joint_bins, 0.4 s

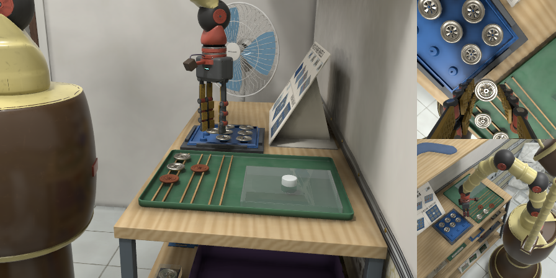R joints -14 12 41 99 -2 27 -23, 501 113 83, 1 -2 -100, 63 -78 2, 42. Torso joints 257. Camera 394 -990 388, 8 95 -30, 100 -8 0

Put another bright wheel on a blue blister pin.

104 133 130 126 130 124 169 63 128
